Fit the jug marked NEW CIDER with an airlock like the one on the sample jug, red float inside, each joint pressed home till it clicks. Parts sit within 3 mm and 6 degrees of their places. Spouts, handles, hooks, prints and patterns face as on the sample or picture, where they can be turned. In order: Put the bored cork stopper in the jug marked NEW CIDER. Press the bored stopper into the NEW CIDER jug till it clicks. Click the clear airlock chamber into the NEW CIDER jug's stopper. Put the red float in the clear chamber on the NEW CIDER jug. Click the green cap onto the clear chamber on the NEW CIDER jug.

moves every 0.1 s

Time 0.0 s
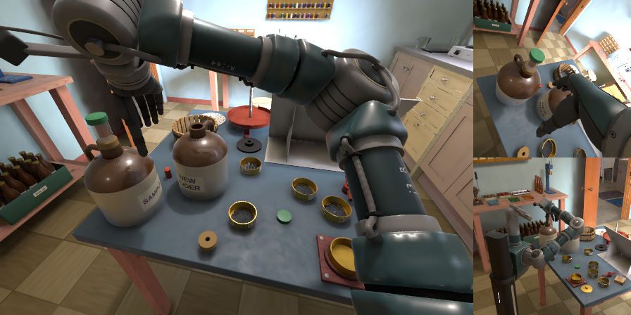C537 R454550335501600500463500593096t515488623i521606624m504606625r487607622l472604602e542524322

R499500499
hold
Ri501500500r500489501l500498501
R500499498i502500500m501500500r500458494l502476507
Ri502500500m502500500r502437467l506446496
Rm502500500r503449447l507439468
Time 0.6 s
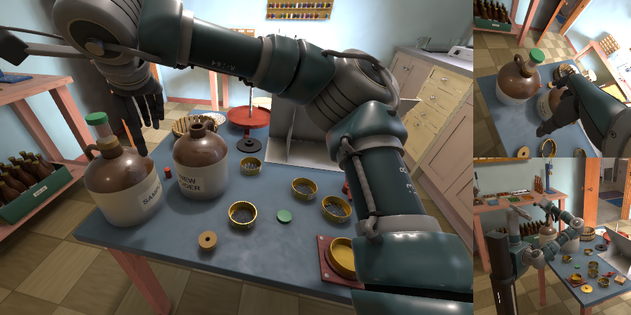C537 R454550335501600500463500593096t515488623i523605624m505606625r488563614l474577609e542524322

Rr502477457l505461455
Rl501489465
Rr500500496l500500486
Rr500500498l500502495
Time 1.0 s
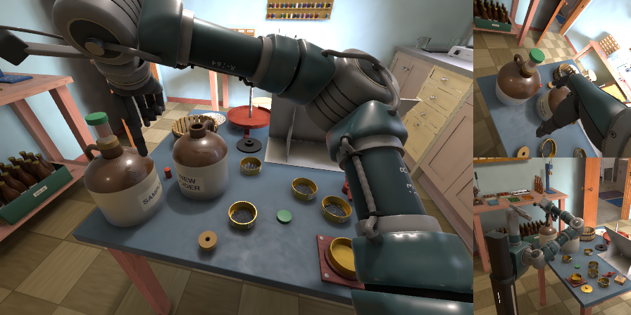C537 R454550335501600500463500593096t515488623i523606624m506606625r490540571l478538564e542524322

R499498499r500500498l500501497
R499494499r500500498e500495500
R499489498r500500498l501500498e500489500
R499483498r500500498e500484501
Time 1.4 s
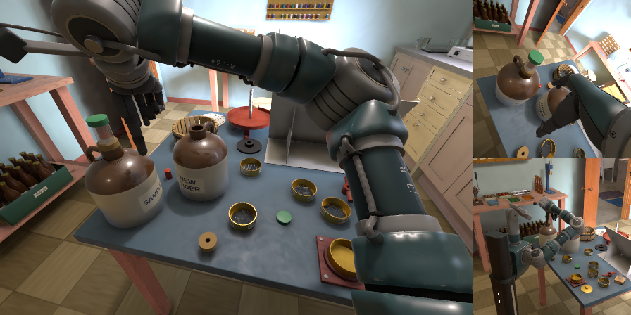C537 R454549335501600500464500593096t515488623i523606624m506606625r490540568l478539560e542524322

R500479498e500480501
R500474499r500501499e500477500
R500472499r500501499e500476499
R499474499e499477499
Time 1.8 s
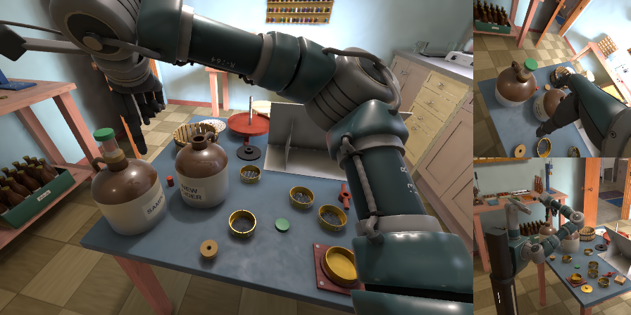C537 R454548335501600500464500593096t515488623i523606624m506606625r490540567l479539560e542523322

R499479498e500480500
R499480498e500481501
R499478499e500480501
R499477499e500478500
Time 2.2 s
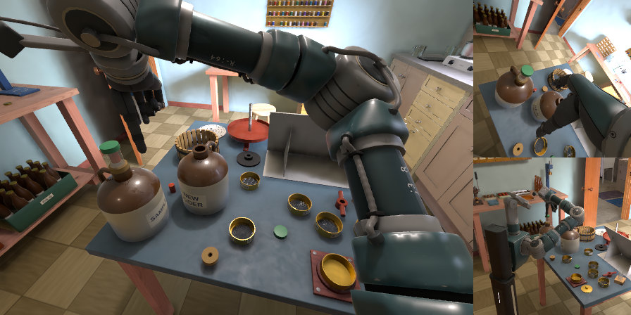C537 R454548335501600500463500593096t515488623i523606624m506606625r490540566l479539560e542523322

R499479498e500479500
R500480498e501480501
R500477498e500479501
R500476499e500478500
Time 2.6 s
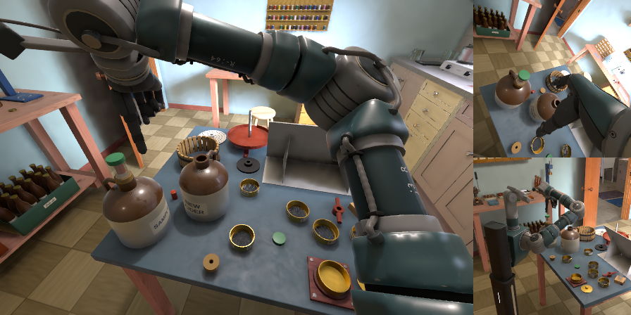C537 R454548335501600500464500593096t515488623i523606624m506606625r490540566l479539560e542523322

R499478499e500479500
R499480498e500480501
R499478498e500479501
R499477498e500478500
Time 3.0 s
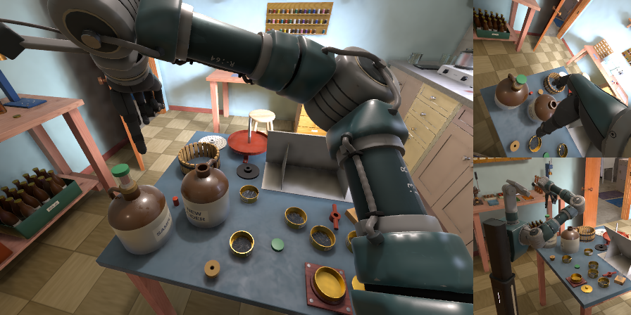C537 R454548335501600500464500593096t515488623i523606624m506606625r490540566l479539560e542523322

R499478499e500479500
R499478498e500480500
R500480498e500481501
R500482498e501481501
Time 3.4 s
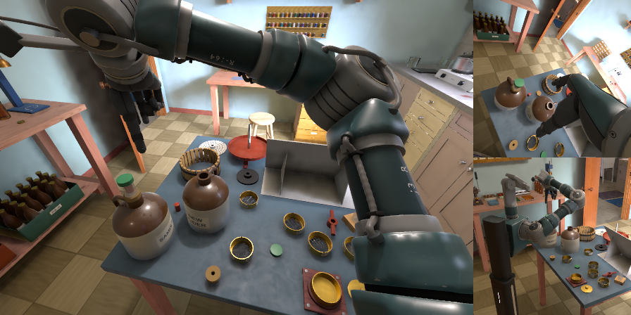C537 R454548335501600500463500593096t515488623i523606624m506606625r490540566l479539560e542523322

R499486499e502483502
R499490499e501489501
hold
hold
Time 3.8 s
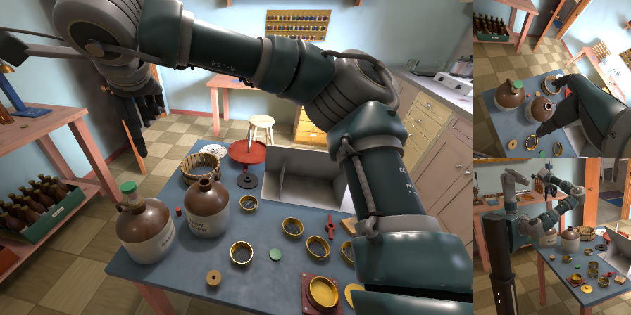C537 R454550335501600500463500593096t515488623i523606624m506606625r490540566l479539560e542524322

R501504498t500503501i500494501m500497500
R503511497t500509501i500488501m500491500
R506523496500501500500t500512501i501486501m500488500
R509534495500503500500t500511500i501495500m500488500
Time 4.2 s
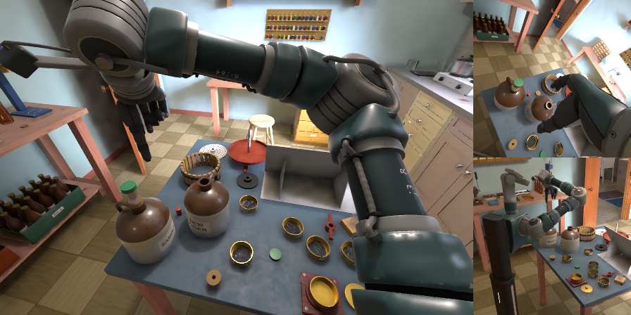C537 R455554334501600500464500593085t515496624i523594626m506598625r490540566l479539560e544526323

R511544493500505500500t500504500i500496500m500495500
R513550492500506500500t500501500i499500500m500499500
R514553490500507500500t500507501i500495500m500497500r500500499l500500499
R514553490500508499500t500503500i500499500m500498500l500499500
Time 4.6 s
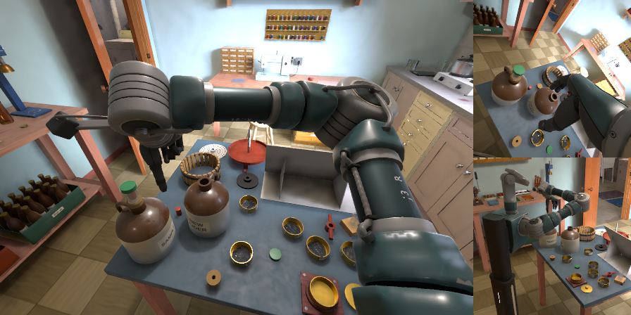C537 R461574332500600500471500596075t515502625i523591626m506592625r490540566l479539559e549535325

R514553490500509499500t500507500i500497500m500497500
R514553490500509500500t500499500i500501500m500499500l500500501
R514553489500509500500t500498500
R515553488500510500500
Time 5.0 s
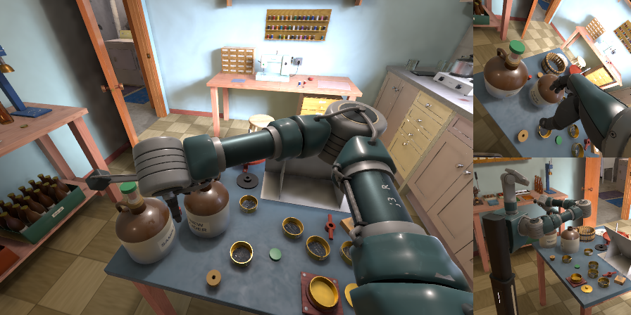C537 R467596328500600500484500599070t515505625i524589626m506590625r490540566l479539560e551545327

R515553488500510500500
R515553488500510499500
R515553487500509499500
R514553487501509500500
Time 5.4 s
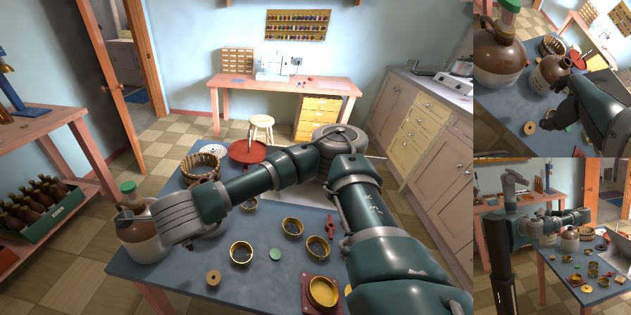C537 R473618323501600500498500600071t515504625i524590626m506590625r490540566l479539560e550557328

R515552487501509500500
R515552487500508500500
R514549488500507500500
R513545489500506500500
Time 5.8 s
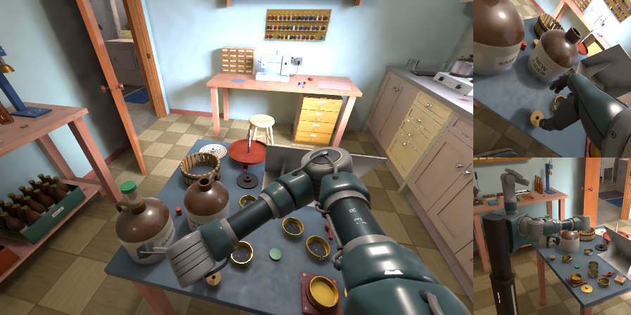C537 R479640318500600500509500600071t515504625i524590626m506590625r490540566l479539560e550571327

R511537490500505500500
R508530492500504500500
R505520494
R503512496
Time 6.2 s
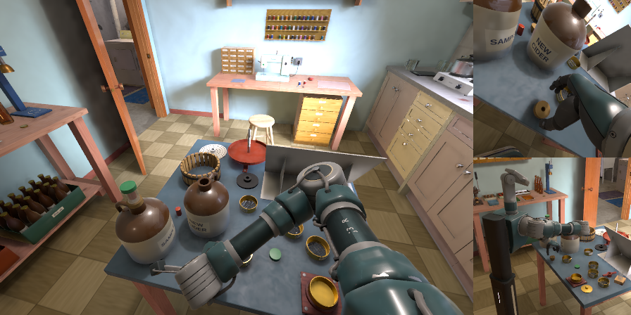C537 R483652315500600500514500599071t515504625i524590626m506590625r490540566l479539560e549579326

R502505498
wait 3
R499499499
hold
R498499498
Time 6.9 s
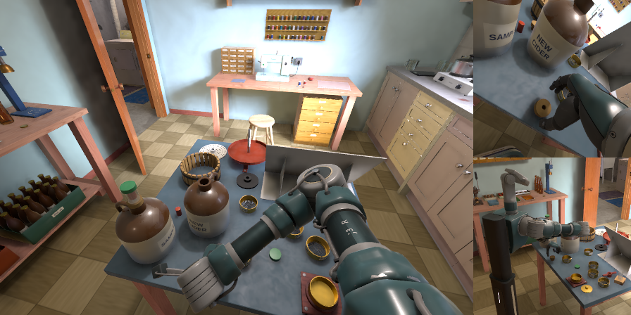C537 R484654315500600500515500599071t515504625i524590626m506590625r490540566l479539560e550579326

hold
R499499498
hold
hold
R499504498t500502500i500498500m500497500
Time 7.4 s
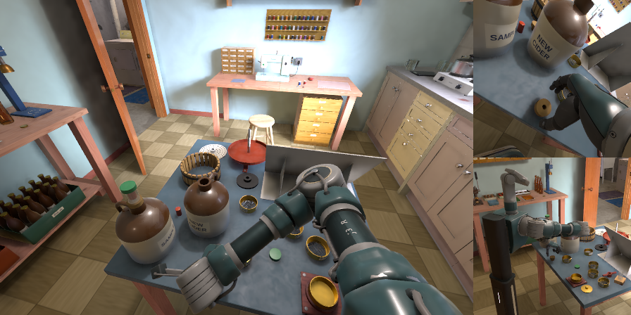C537 R483654314500600500515500599071t515504625i524590626m506590625r490540566l479539560e549579326

R499509497t500504500i500496500m500495500
R499512496m500495500
R500512496t500504500i500496500m500495500
R500511498t500503500i500496500m500495500
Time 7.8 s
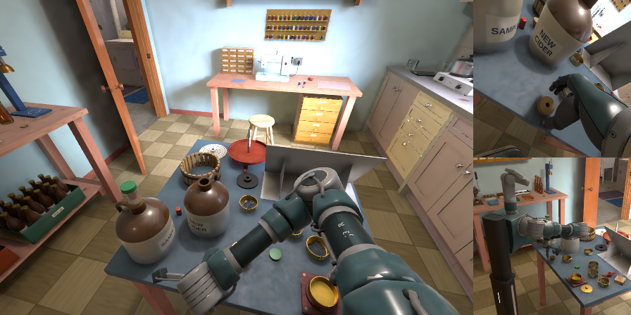C537 R483658313500600500515500599062t515507625i524586626m506584625r490540566l479539560e549582325

R500508499t500504500i500496500m500495500
R499505499500501500500i500496500m500495500
R499503498t500504500i500495500m500495500
Rt500504500i500495500m500495500
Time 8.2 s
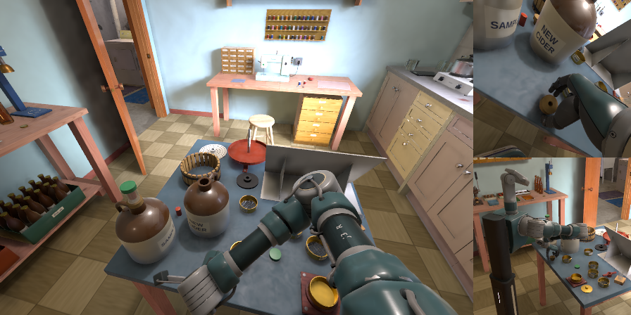C537 R483661313500600500515500599053t515511625i524580626m506578625r490540566l479539560e548584325

Rt500504500i500495500m500495500
Rt500504500i500495500m500495500
Rt500504500i500495500m500495500
Rt500504500i500494500m500495500
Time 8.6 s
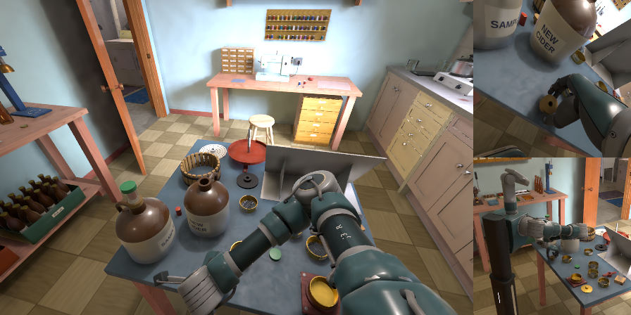C537 R483661313500600500515500599042t515516625i523574626m506572625r490540566l479539560e548584325

R499498500t500505500i500494500m500495500
R499494500t499500500i500494500m501500500
R499488502t500505499i500498499m500498499
R498479509t501513498i499496499m500495498r500500498l500500498
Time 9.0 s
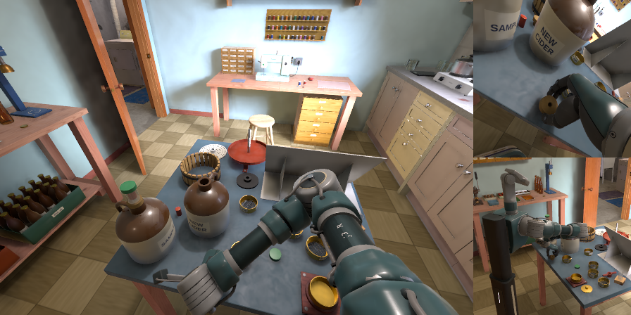C537 R483658314500600500515500599039t515516625i524570626m506570626r490540566l479539560e548582325

R496471518t502521496i499493498m500491497r500500497l501500497
R494462525t502520496i499490498m500491497
R493456529t502520496i499488497m500490497r500500497l501501497
R493452530r500500497
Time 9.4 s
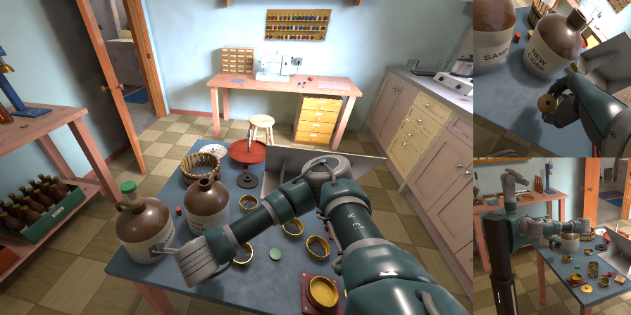C537 R481644324500600500515500599035t515519624i524571626m506567625r490540563l479539557e552572327

R493452531m500492498l500500498
R493452530m500494498r500500497l500500498
R493453530
R493454531r500501497l500501498
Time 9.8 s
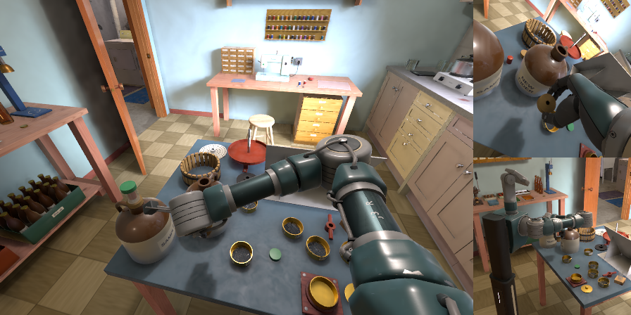C537 R479625337500600500515500599035t515519624i524570625m506567625r490540559l479540554e555560328

R492454532
R492455534l500501498
R492458536
R493464537501499501500r500501499
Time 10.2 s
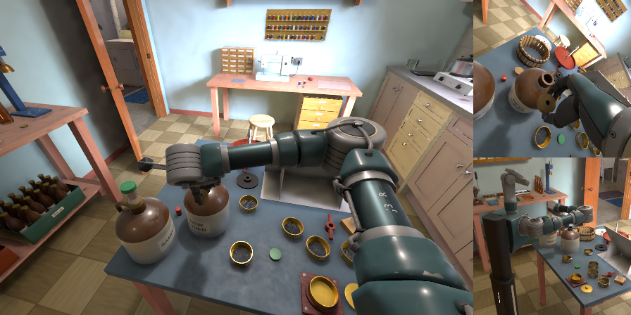C537 R476607352501600500516500599035t515519624i524570625m506567625r490541557l478541552e555551327

R494471537
R495481534
R496490529r499501499l500501499
R497496520
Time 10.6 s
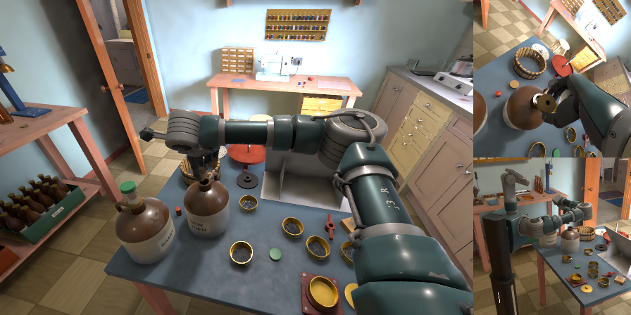C537 R474599366500600500515500599035t515519624i524570625m506567625r490542556l478541551e553547327

R498498512
R499499504
hold
hold
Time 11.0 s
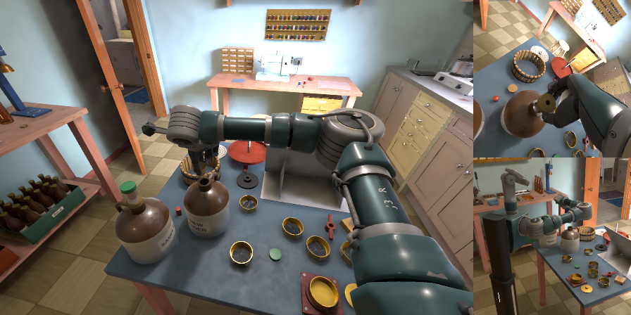C537 R473598370500600500515500599035t515519624i524570625m506567625r490542556l478542551e552547327

hold
hold
R500500498
hold
Rt503520496i498488497r500501500
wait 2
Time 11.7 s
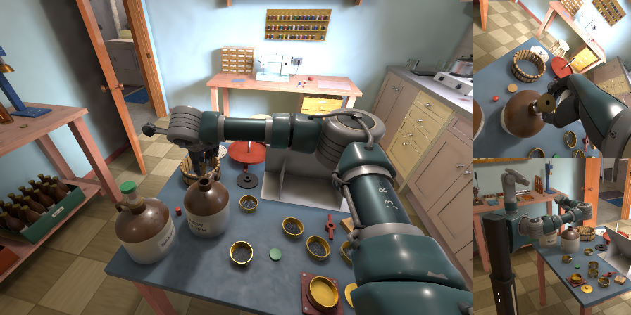C537 R473598369500600500515500599035t516519624i524570626m506567625r490543556l478542551e552547327

R501506499499500500500
R503511500499500501500
R504514500498500501500
R504513500
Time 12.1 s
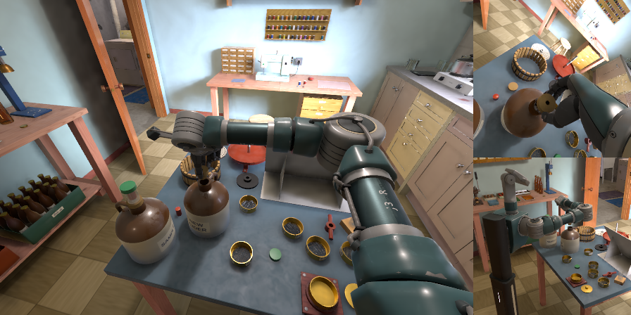C537 R475603370499600498515502599035t516519624i524570626m506567625r490543556l478542551e553549327

R503513500499500501500
R501511500
R500510499
R500509499
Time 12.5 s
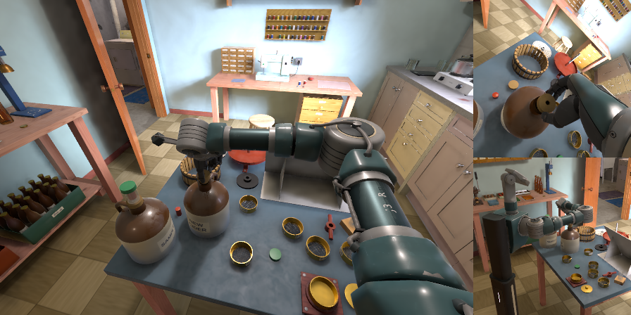C537 R475608370498600498515503599035t516519624i524570626m506567625r490543556l478542551e554552327

R500509499
R499509499
R499509498
R499508498
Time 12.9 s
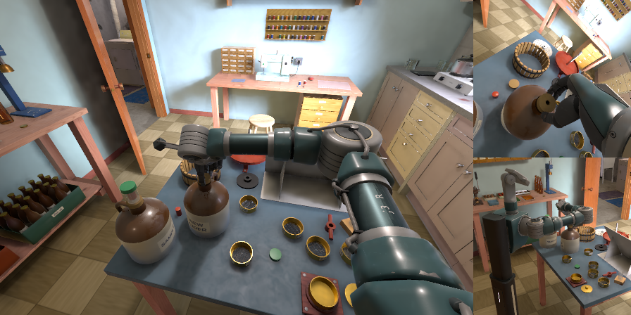C537 R475611370498600498515503599035t517519625i524571626m506567625r490543556l478542551e554554327

R500505498
hold
hold
Rt500515497i499490498m500496499
R500500498t500505500i500497500m500499500
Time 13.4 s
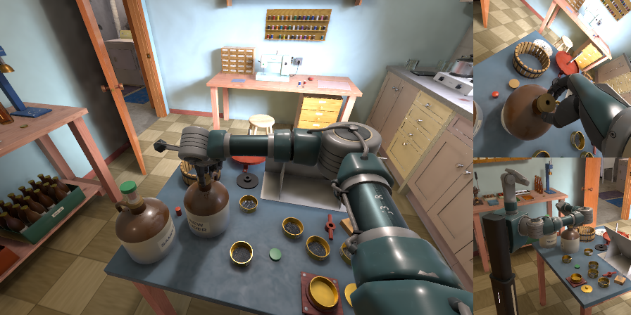C537 R475612370498600498515502599035t517519625i524571625m506567625r490543556l478542551e554554327

Rt500499500i500501500m500501500
R500498498t500499500i500501500m500501500
R500493498t500498500i499502500m500502500
R499486499t500498500i500502500m500502500
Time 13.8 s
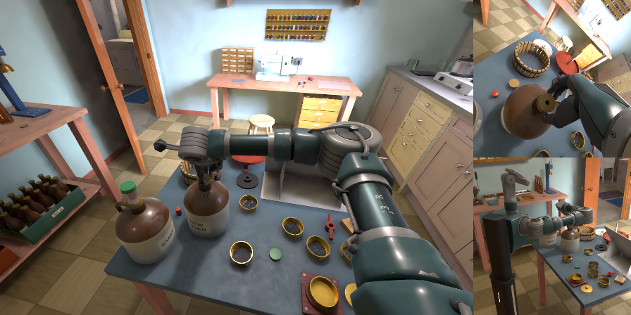C537 R476611370498600498515503599039t517517625i524573626m506568625r490543556l478542551e555554327

R499484504t500495500i500506500m500507500r500499501l500499501
R498488510501500499500t499491500i500511500m500514500r500500503l501497503
R498494517i500510499m500514500r500499505l501497504
R498499520501501499500t499496499r500497505l501499505
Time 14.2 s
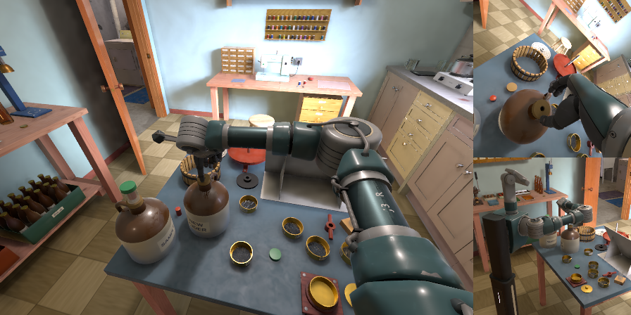C537 R475607374499600498515502599058t516509625i524583626m506581625r490543559l478540553e553552328

R499504516502501499500m500504500r500498505l500500503
R499508508502500499500t499500500r500499504l500500502
R499511502r500501503l500500502
R499513500r500500502
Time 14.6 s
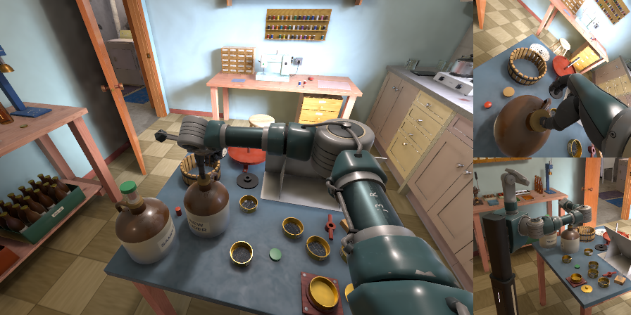C537 R475609379500600500515500599063t515507624i524585625m507585625r490540564l478539557e551553328

R500517499r500500502l501500502
R500522499
R500526498t501502500
R501529498l500500501
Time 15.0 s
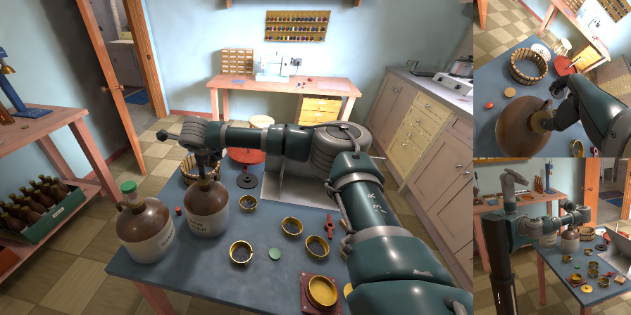C537 R474610381498600499515502599064t513506624i524585625m507585625r490541566l479539559e550554330

R501529497t503504501
hold
hold
R501523498t504504502
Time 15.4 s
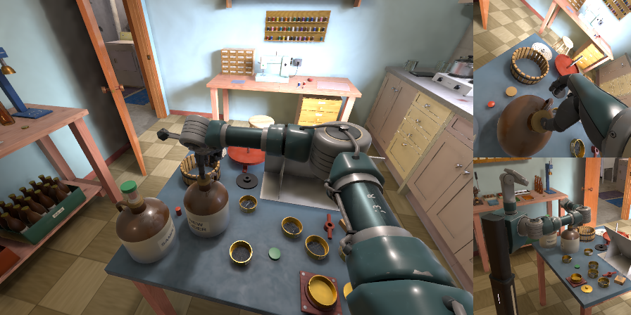C537 R474610381497600497515504599063t513507623i524585625m507585625r490540566l478539560e550555330

R501516498
R501504498t504505502
R502493497
R508486497
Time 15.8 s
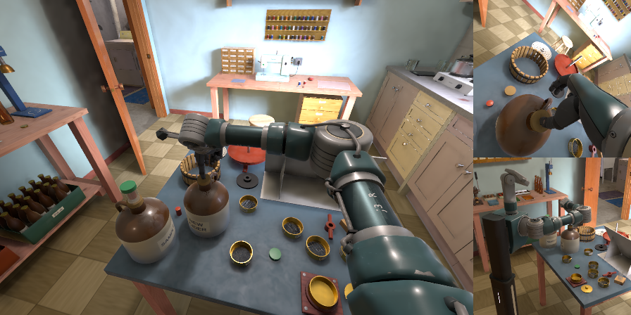C537 R475609380499600497515503599061t516509625i524585625m507585625r490540566l478539560e551553328

R516483496t501502500
R528485494t499498499
R536490494t498497499
R545495494e540496488
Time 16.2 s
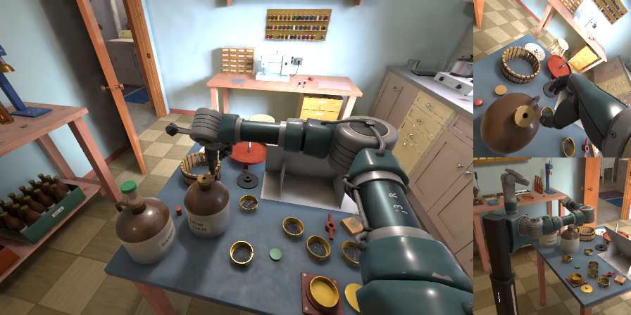C537 R485604379500600500515500599060t516510625i524585625m507585625r490540566l478539560e561551326

R551498493500501500500
R554500492500503500500
R555504491500504500500
R554507492500505499500
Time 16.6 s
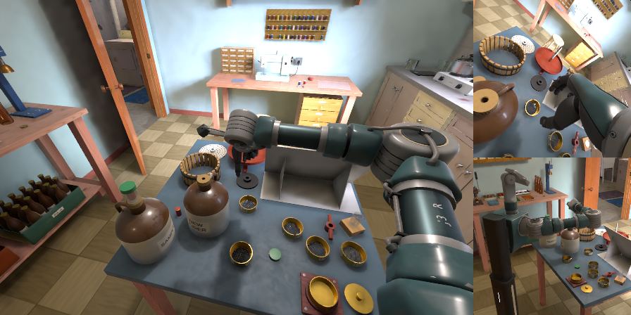C537 R507604376499600500518500598061t515508624i524585625m507585625r490540566l478539560e580551318

R554510492500505499500
R553512491500505499500
R553514491500506500500
R552515491500507500500
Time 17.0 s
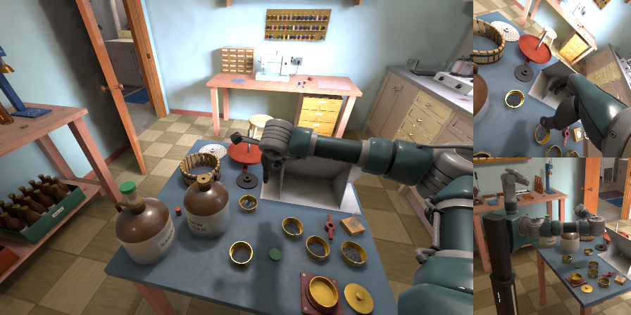C537 R529609373500600500526500597061t515508624i524585625m507585625r490540566l478539560e595554307

R552516491500507500500
R552518491500506500500
R552518491500506500500
R551519491500506500500
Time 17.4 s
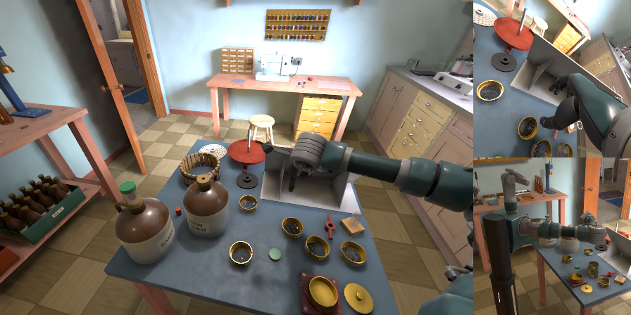C537 R551616370500600500535500594061t515508624i524585625m507585625r490540566l478539560e607558293

R550520491500507499500
R550521490500506499500
R550521491500506500500
R551521490500505500500
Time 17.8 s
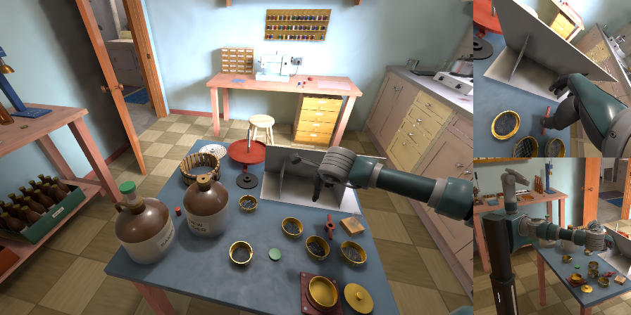C537 R571625367500600500543500590061t515508624i524585625m507585625r490540566l478539560e614559281

R551521490500505500500
R550521490501504500500
R549521491501503500500e507500477
R547520491
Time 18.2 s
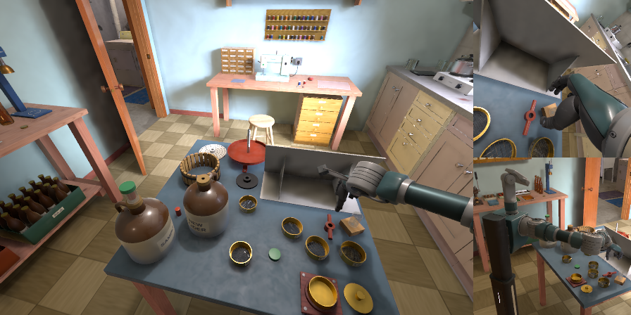C537 R592634363500600500548500588061t515508624i524585625m507585625r490540566l478539560e618558271

R543517491
R536514492
R528510494
R519506496
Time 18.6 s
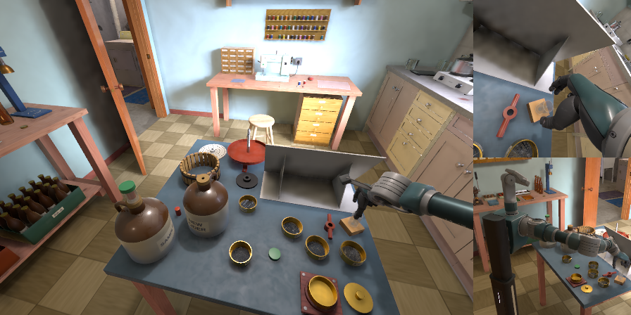C537 R608640361500600500548500588061t515508624i524585625m507585625r490540566l478539560e619557265

R512504497
hold
hold
hold
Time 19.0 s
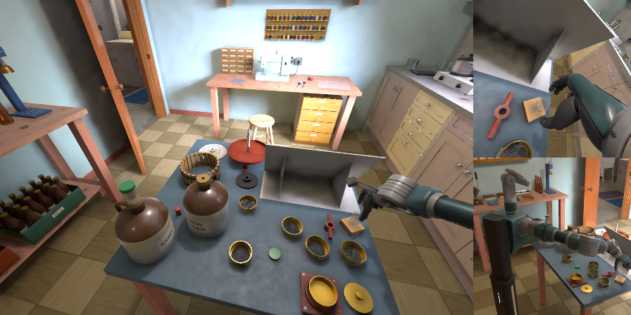C537 R611641360500600500548500588061t515508624i524585625m507585625r490540566l478539560e620557265

hold
R499499499
hold
R499498499
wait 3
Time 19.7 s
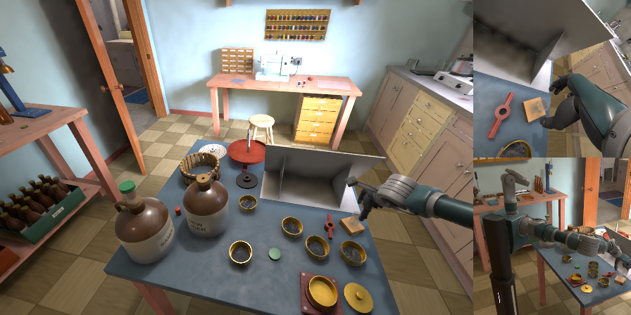C537 R611640360500600500548500588061t515508624i524585625m507585625r490540566l478539560e620557265

R498507500t500505500i499494501m500495500
R498514501
R498519501t500505500i500494500m500495500
R498518501t500504500i500495500m500495500
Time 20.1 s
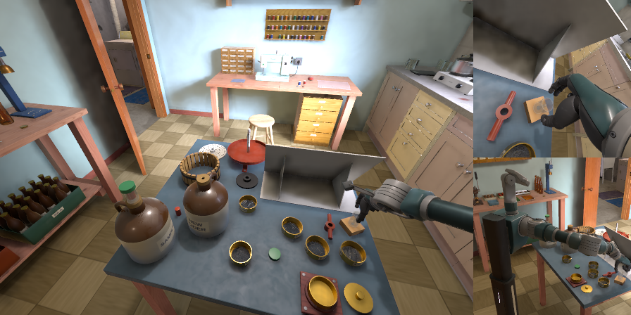C537 R611646361500600500548500588051t515513624i524578625m506580625r490540566l478539560e619557267

R498516500t500504500i500495500m500495500
R499512499t500504500i500495500m500495500
R499507499t500504500i500495500m500495500
R499504499t500504500i500494500m500495500
